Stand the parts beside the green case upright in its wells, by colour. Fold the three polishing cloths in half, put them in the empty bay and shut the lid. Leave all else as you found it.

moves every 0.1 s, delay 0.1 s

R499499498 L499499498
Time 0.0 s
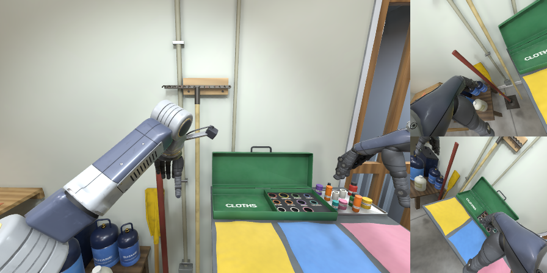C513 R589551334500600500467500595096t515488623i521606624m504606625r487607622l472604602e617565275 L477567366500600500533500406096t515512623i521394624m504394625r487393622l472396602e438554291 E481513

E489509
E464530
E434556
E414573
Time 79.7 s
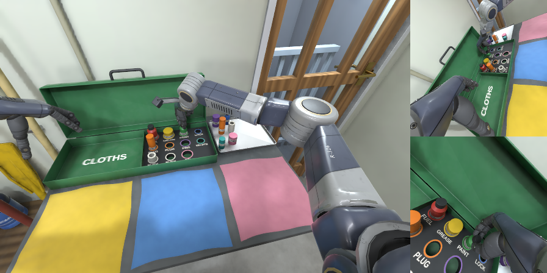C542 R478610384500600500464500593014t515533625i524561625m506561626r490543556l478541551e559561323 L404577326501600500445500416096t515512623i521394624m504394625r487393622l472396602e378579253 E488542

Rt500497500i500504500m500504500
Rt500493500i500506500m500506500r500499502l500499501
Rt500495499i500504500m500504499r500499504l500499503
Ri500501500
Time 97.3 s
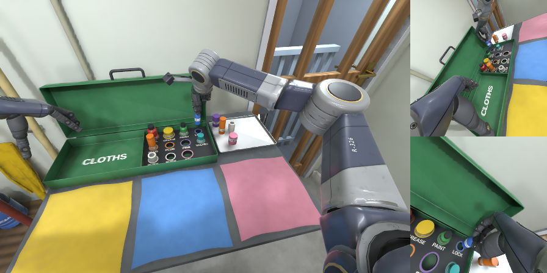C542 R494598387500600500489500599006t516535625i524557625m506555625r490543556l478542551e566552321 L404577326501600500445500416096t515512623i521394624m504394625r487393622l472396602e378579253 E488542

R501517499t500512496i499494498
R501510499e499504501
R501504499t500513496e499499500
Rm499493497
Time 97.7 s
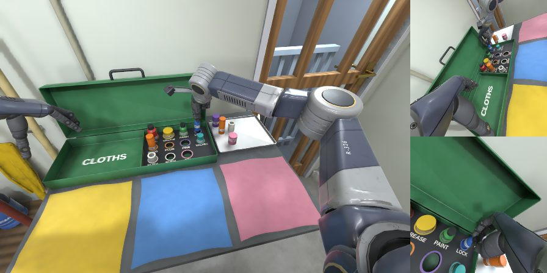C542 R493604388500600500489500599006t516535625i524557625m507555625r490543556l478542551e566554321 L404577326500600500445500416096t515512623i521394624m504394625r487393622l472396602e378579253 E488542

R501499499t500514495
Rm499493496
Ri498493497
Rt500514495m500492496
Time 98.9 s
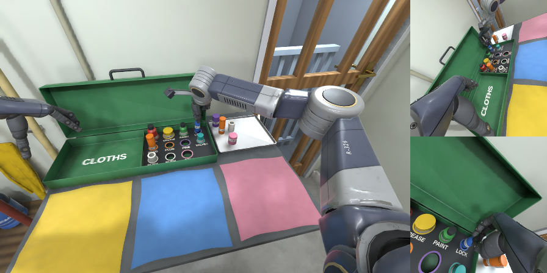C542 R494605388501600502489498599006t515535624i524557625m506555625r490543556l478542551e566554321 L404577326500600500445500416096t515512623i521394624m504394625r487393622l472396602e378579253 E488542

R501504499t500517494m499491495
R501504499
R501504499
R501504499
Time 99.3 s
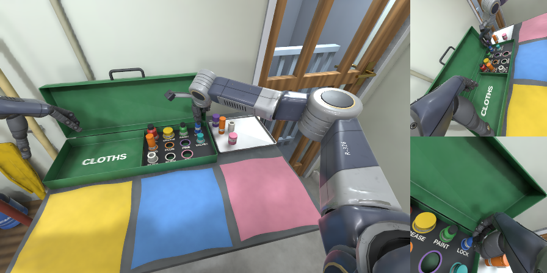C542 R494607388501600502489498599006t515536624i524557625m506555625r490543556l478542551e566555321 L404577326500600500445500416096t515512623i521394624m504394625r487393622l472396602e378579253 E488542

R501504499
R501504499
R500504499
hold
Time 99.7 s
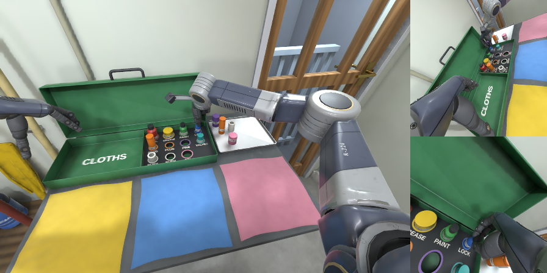C542 R494609388501600502489498599006t515536624i524557625m506555625r490543556l478542551e566556322 L404577326500600500445500416096t515512623i521394624m504394625r487393622l472396602e378579253 E488542

R501501499
R501502499
hold
hold
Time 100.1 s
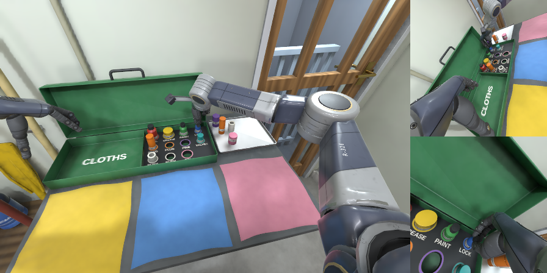C542 R494610388501600502489498599006t515536624i524557625m506555625r490543556l478542551e566557322 L404577326500600500445500416096t515512623i521394624m504394625r487393622l472396602e378579253 E488542

Rt500508498i499496499m500496498
Rt500499500i500499500m500499500
Rt500499500i500502500m500502500
Rt500498500i500503500m500503500
Rt500497500i500504500m500504500
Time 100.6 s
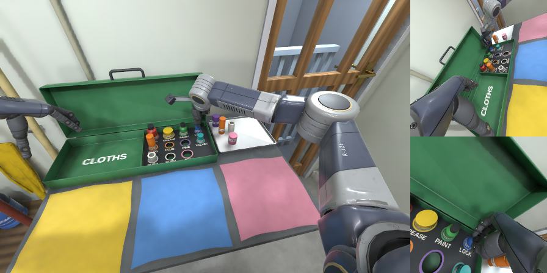C542 R494610388501600502489498599009t515533625i524559625m505556625r490543556l478542551e566557322 L404577326501600500445500416096t515512623i521394624m504394625r487393622l472396602e378579253 E488542

Rt500494500i500506500m500509500r500499502l500499501
Rt500496500i500504500m500507500r501496503l500499503
Rr500499505
Rm501501500r500499504l501498506
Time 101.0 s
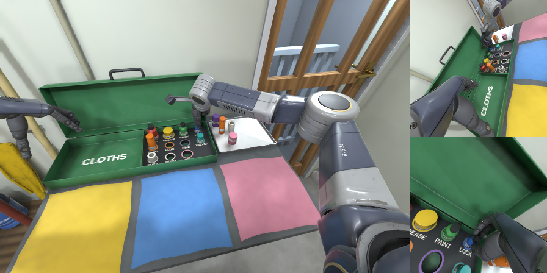C542 R494610388501600502489498599021t515528625i524565625m506564625r490540558l478541553e566557322 L404577326501600500445500416096t515512623i521394624m504394625r487393622l472396602e378579253 E488542

Rr500501505l501500503
Rr500499505l500501503
Rl500500502
Rr500500502l501499503
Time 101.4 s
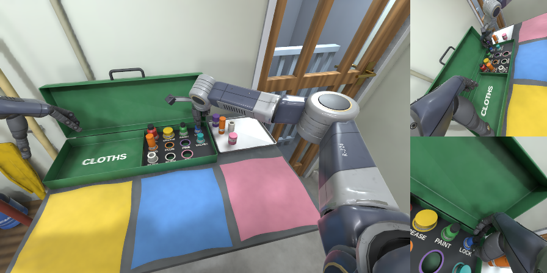C542 R494610388501600502489498599021t515528625i524565625m506564625r490540564l478540557e566557322 L404577326500600500445500416096t515512623i521394624m504394625r487393622l472396602e378579253 E488542

Rr500500501l501499502
hold
R501497499t500493500i500508500m500508500
R501494499t500490500i500511500m500511500
R501487499
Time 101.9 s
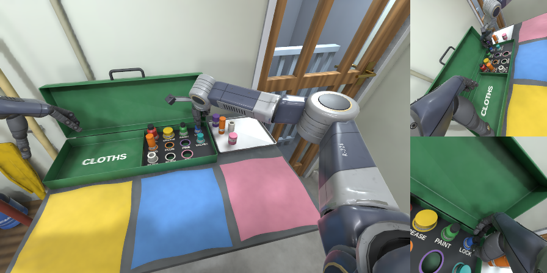C542 R494610388501600502489498599029t515525625i524569625m507569625r490540566l479539560e566556322 L404577326500600500445500416096t515512623i521394624m504394625r487393622l472396602e378579253 E488542

R501479499
R506476498500498500500e504486497
R515477497500495500500e513487495
R525482498500491500500
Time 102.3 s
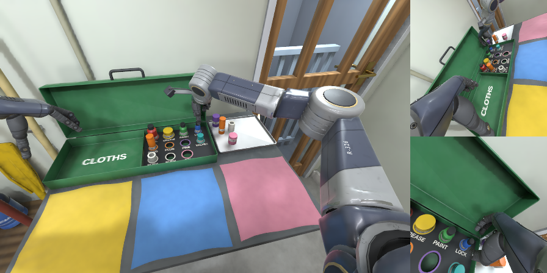C542 R495601387501600502486498599042t515519625i524576625m507575625r490540566l479539560e570551320 L404577326501600500445500416096t515512623i521394624m504394625r487393622l472396602e378579253 E488542

R533491499499487500500
R538498502499485500500
R539501508499485501500
R537501510499485501500e523513490
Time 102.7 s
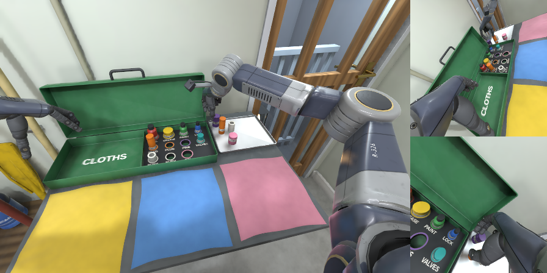C542 R510598388501600502467499594042t515518625i524576625m507575625r490540566l479539560e583555315 L404577326501600500445500416096t515512623i521394624m504394625r487393622l472396602e378579253 E488542

R537500511499485500500e518510491
R535501510499485500500
R532505509499487500500
R524516506500490500500
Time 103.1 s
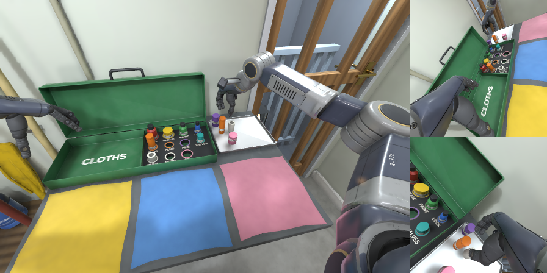C542 R525598393500600500447500585042t515518625i524576625m507575625r490540566l479539560e590560312 L404576326500600500445500416096t515512623i521394624m504394625r487393622l472396602e378579253 E488542

R513528503500494500500
R505533501500498500500e501518499
R501530499e500515499
R500522499e499511500
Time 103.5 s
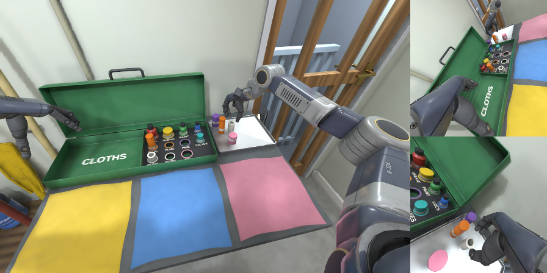C542 R530611395500600500440500580042t515518625i524576625m507575625r490540566l479539560e591569311 L404577326500600500445500416096t515512623i521394624m504394625r487393622l472396602e378579253 E488542

R500514499
R501508499
hold
hold
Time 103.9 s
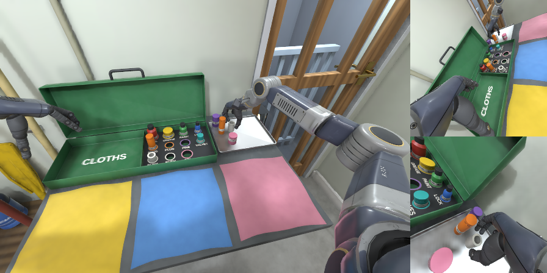C542 R530617395500600500440500580042t515518625i524576625m507575625r490540566l479539560e592571311 L404577326500600500445500416096t515512623i521394624m504394625r487393622l472396602e378579253 E488542

hold
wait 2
R499499499
hold
hold
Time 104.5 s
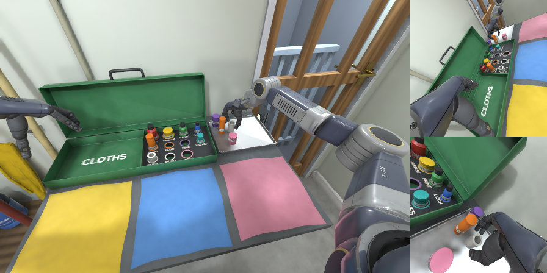C542 R530617395500600500440500580042t515518625i524576625m507575625r490540566l479539560e591571311 L404577326500600500445500416096t515512623i521394624m504394625r487393622l472396602e378579253 E488542

hold
Rt500507500i500495500m500495500
hold
Rt500507500i500495500m500495500
Rt500506500i500495500m500495500
Rt500505500i500495500m500495500
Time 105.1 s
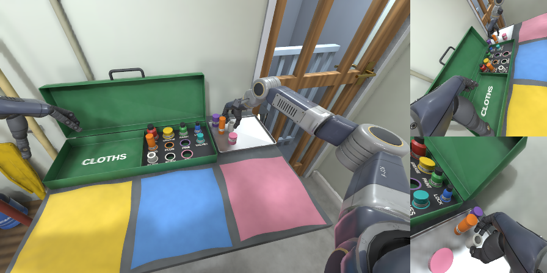C542 R530617395500600500440500580030t515526625i524570625m506570625r490540566l479539560e591571311 L404577326500600500445500416096t515512623i521394624m504394625r487393622l472396602e378579253 E488542

Rt500505500i500495500m500495500
Rt500500499m500495500
Rt500507498i499497499m500498499l500500499
Rt501514496i499495498m500496498r500500497l500500497
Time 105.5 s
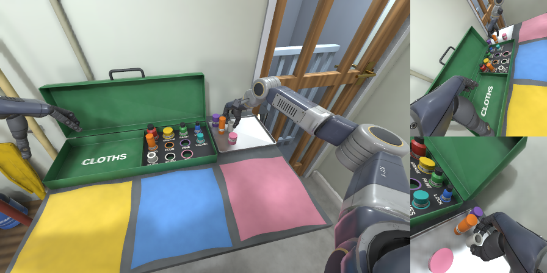C542 R530616395500600500440500580024t515527625i524566626m507565626r490540566l479539560e591571311 L404577326500600500445500416096t515512623i521394624m504394625r487393622l472396602e378579253 E488542

Rt502520494i499493498m499494497
Rt502518495r500500497l501500497
Ri499491498m500492497r500500497l501501498
Rt501516495m500492497r500500497l501501498
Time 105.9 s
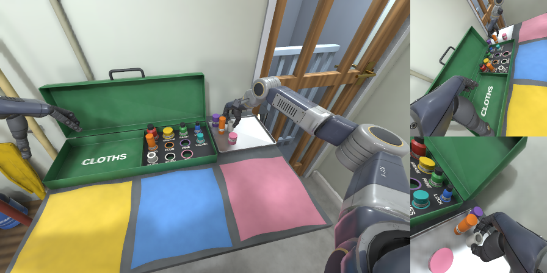C542 R530617395500600500440500580021t515531624i524567625m506566625r490540563l479539556e591571311 L404577326500600500445500416096t515512623i521394624m504394625r487393622l472396602e378579253 E488542

Rr500500497l500500498
Rr500500497l500500498
R500497499
R500493499r500501498l500501498
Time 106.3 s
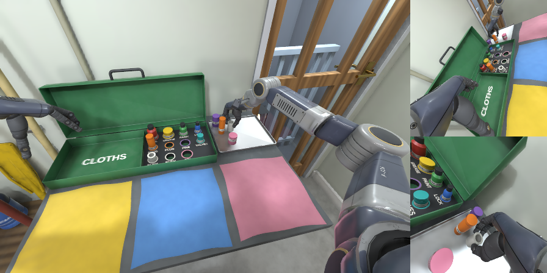C542 R530616395500600500440500580021t515530624i524566625m506566625r490540559l479540553e591571311 L404577326500600500445500416096t515512623i521394624m504394625r487393622l472396602e378579253 E488542

R501486498
R501479498
R500470499r499501499l500501499
R500461499e496479503 Le500500500
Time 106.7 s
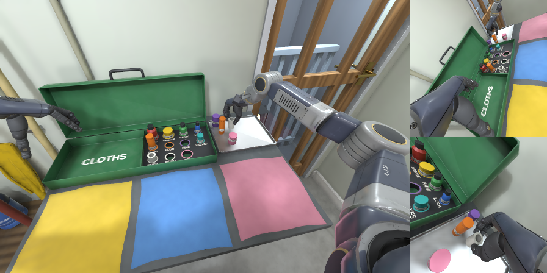C542 R530609395500600500441500580021t515530624i524566625m506566625r490541558l479541552e591567311 L404577326500600500445500416096t515512623i521394624m504394625r487393622l472396602e378579253 E488542

R496462495500499500500e495478504
R489470490500497500500i498491497r500501499e494484504
R479481484500495500500e496490501
R471492478500494500500
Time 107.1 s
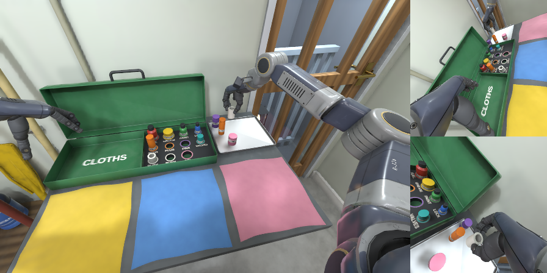C542 R526595392500600500438500579021t515530624i524566625m506566625r490542556l478542551e590559312 L404577326500600500445500416096t515512623i521394624m504394625r487393622l472396602e378579253 E488542

R466497474500493500500
R465499473500493500500
R465500473500493500500e490498506
R465500473500492500500e489495506
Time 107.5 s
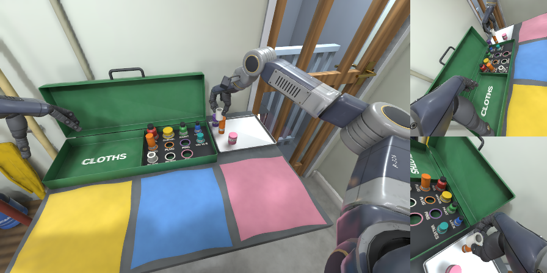C542 R511593381500600500430500572021t515530624i524566625m506566625r490542556l478542551e588558313 L404576326500600500445500416096t515512623i521394624m504394625r487393622l472396602e378579253 E488542

R465499473499492501500
R464499473499493501500
R465499474500493500500
R466499474500493500500e482495508
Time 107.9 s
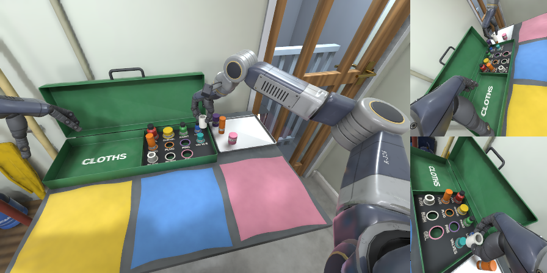C542 R495593370500600500422500563021t515530624i524566625m506566625r490542556l478542551e582557316 L404576326500600500445500416096t515512623i521394624m504394625r487393622l472396602e378579253 E488542

R465499473500492500500
R465499473500492501500
R466501474500493501500
R468503475500493500500e478498507
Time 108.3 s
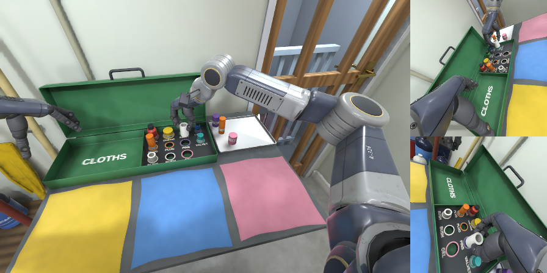C542 R479593358500600500416500554021t515530624i524566625m506566625r490542556l478542551e573557320 L404576326500600500445500416096t515512623i521394624m504394625r487393622l472396602e378579253 E488542

R475511480500495500500
R485523488500497501500
R494530494
R500529497
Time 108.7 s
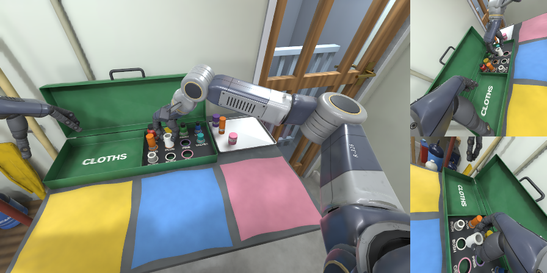C542 R470601351500600499412500548021t515530624i524566625m506566625r490542556l478542551e569561322 L404577326501600500445500416096t515512623i521394624m504394625r487393622l472396602e378579253 E488542

R501523499501500500500e501508500
R501515499e501505500
R501507499e500503500
Re500501500
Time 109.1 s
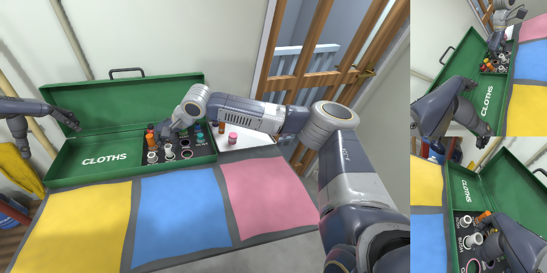C542 R469610351500600500412500548021t515530624i524566625m506566625r490542556l478542551e569563321 L404577326501600500445500416096t515512623i521394624m504394625r487393622l472396602e378579253 E488542

hold
hold
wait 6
R502500499t502515496r500501499
hold
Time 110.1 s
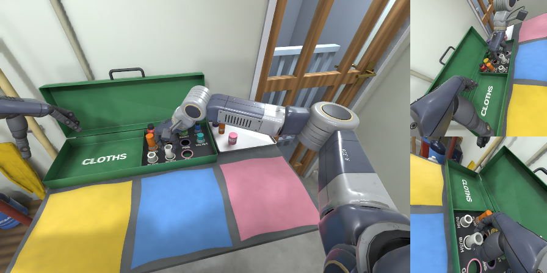C542 R469610351500600500412500548021t515530624i524566625m506566625r490542556l478542551e569563321 L404576326501600500445500416096t515512623i521394624m504394625r487393622l472396602e378579253 E488542

hold
hold
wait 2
R500501499
R500503499
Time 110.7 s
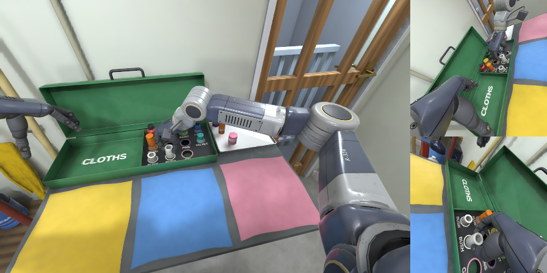C542 R470610351500600500412500548021t515530624i524566625m506566625r490543556l478542551e569563321 L404576326501600500445500416096t515512623i521394624m504394625r487393622l472396602e378579253 E488542

R501504499
R501505500
R501505500
R501505499
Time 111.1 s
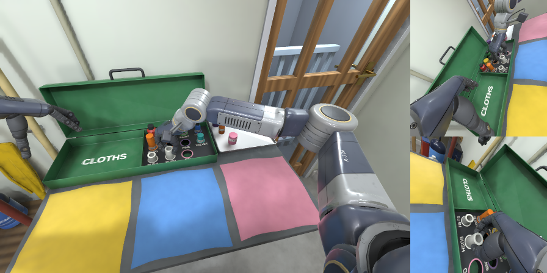C542 R469613351500600500412500548021t515530624i524566625m506566625r490543556l478542551e569565321 L404576326501600500445500416096t515512623i521394624m504394625r487393622l472396602e378579253 E488542

R501505499
R501504499
R501503499
R501503499
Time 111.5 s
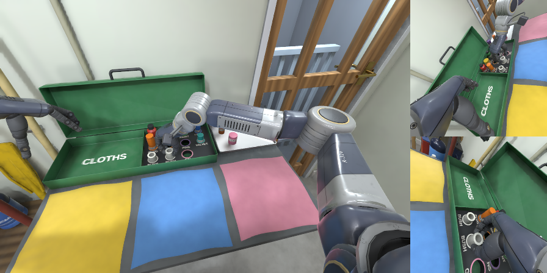C542 R469615351500600500412500548021t515530624i524566625m506566625r490543556l478542551e569566321 L404576326501600500445500416096t515512623i521394624m504394625r487393622l472396602e378579253 E488542

R501502499
R501501499
R501501499
hold
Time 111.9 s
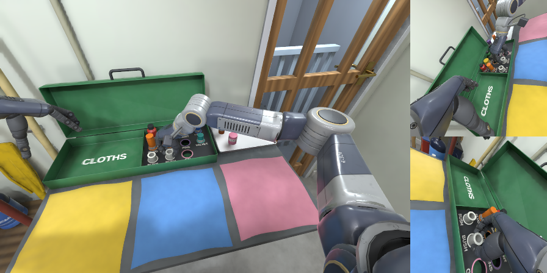C542 R469616351500600500412500548021t515530624i524566625m506566625r490543556l478542551e569567321 L404576326501600500445500416096t515512623i521394624m504394625r487393622l472396602e378579253 E488542

hold
hold
Rt501508498i499496499m500496498
Rt499500500i500499500m500499500
Rt500499500i500502500m500502500
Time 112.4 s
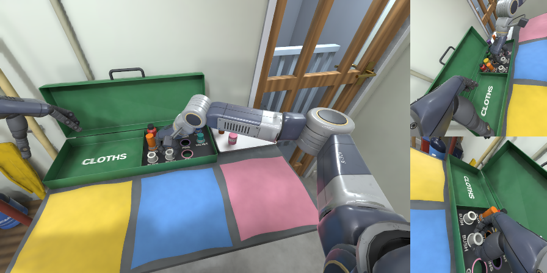C542 R469616351500600500412500548022t515529624i524566625m506566625r490543556l478542551e569567321 L404576326501600500445500416096t515512623i521394624m504394625r487393622l472396602e378579253 E488542

Rt500498500i500503500m500503500
Rt500497500i500504500m500504500
Rt500494500i500505500m500505500r500499502l500499501
Ri500503500m500503500r500498506l500500503
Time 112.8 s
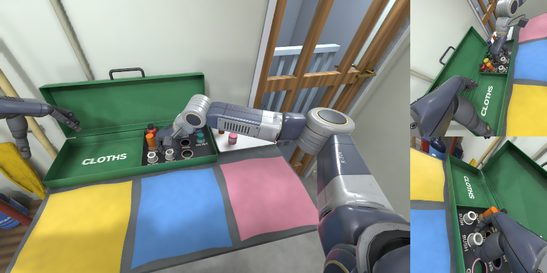C542 R469616351500600500412500548029t515526625i524570625m506569625r490543556l478542551e569567321 L404576326501600500445500416096t515512623i521394624m504394625r487393622l472396602e378579253 E488542

Ri500501500r500498506l500499504
Rr500497504
Rr500500504l501498505
Rl501498503
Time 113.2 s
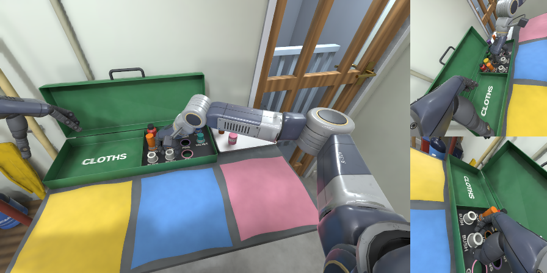C542 R469616351500600500412500548035t515522625i524572625m506572625r490539562l478541555e569567321 L404576326501600500445500416096t515512623i521394624m504394625r487393622l472396602e378579253 E488542

Rr500501503l501499503
Rr500500502
Rl500500501
Rl500500501
R501497499t500494499i500507500m500507500
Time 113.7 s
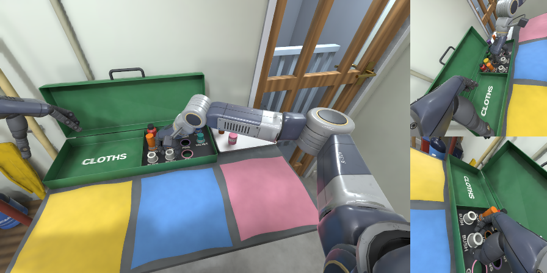C542 R469616351500600500412500548035t515522625i524572625m506572625r490540566l479539559e569567321 L404576326501600500445500416096t515512623i521394624m504394625r487393622l472396602e378579253 E488542

R501494499
R501488499t500495500i500505500
R501480499
R502472499e499485500
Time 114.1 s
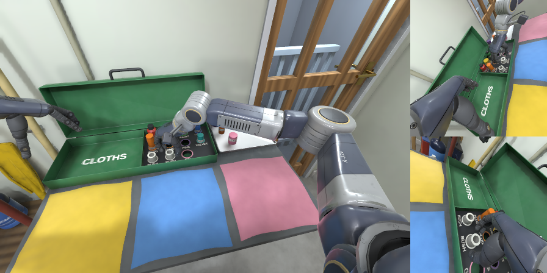C542 R469611351500600500412500548048t515516624i524578625m506578625r490540566l479539560e569564321 L404576326501600500445500416096t515512623i521394624m504394625r487393622l472396602e378579253 E488542

R505467500e501482499
R512470504
R523481508
R533492512
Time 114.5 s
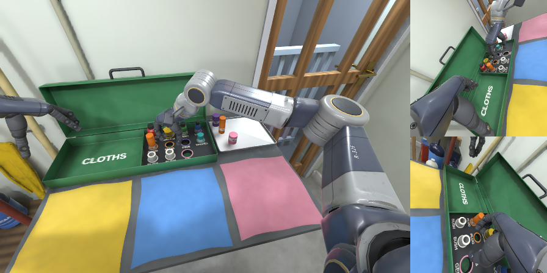C542 R475599353500600501412500548048t515516624i524578625m506579625r490540566l479539560e573559320 L404576326501600500445500416096t515512623i521394624m504394625r487393622l472396602e378579253 E488542

R538498514e525503491
R540499515500501500500
R540499515
R539500514
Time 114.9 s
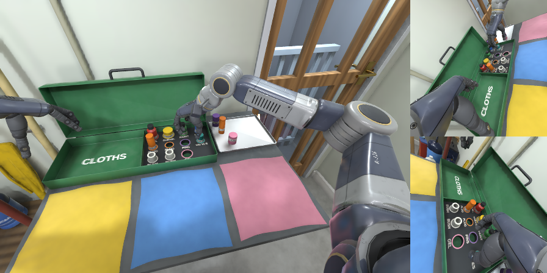C542 R492599360500600500413499549048t515516624i524578625m506579625r490540566l479539560e585561315 L404576326500600500445500416096t515512623i521394624m504394625r487393622l472396602e378579253 E488542

R539500515499501500500e521506488
R540500515
R540500515
R539500515
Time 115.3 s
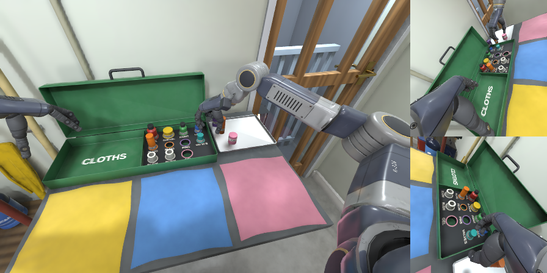C542 R509599367499600500413500549048t515516624i524578625m506579625r490540566l479539560e593565310 L404576326501600500445500416096t515512623i521394624m504394625r487393622l472396602e378579253 E488542

R539499515500501499500e513503490
R538501513e511503491
R534505512e509506492
R525514509e506510494
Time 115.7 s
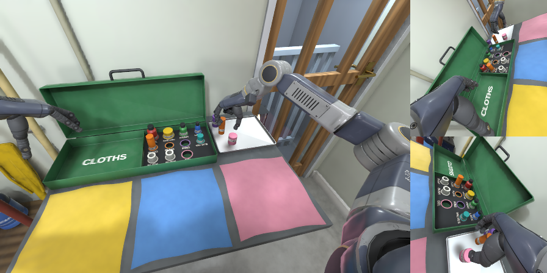C542 R525601373500600500413500550048t515516624i524578625m506579625r490540566l479539560e599568306 L404577326500600500445500416096t515512623i521394624m504394625r487393622l472396602e378579253 E488542

R515526505500501500500e504516495
R506531502e502518496
R501529500e500514498
R500521499
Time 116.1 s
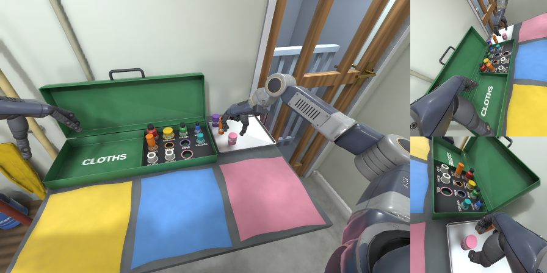C542 R529613375500600499414500551048t515516624i524578625m506579625r490540566l479539560e600574304 L404577326500600500445500416096t515512623i521394624m504394625r487393622l472396602e378579253 E488542

R500513499
R500507498
hold
hold
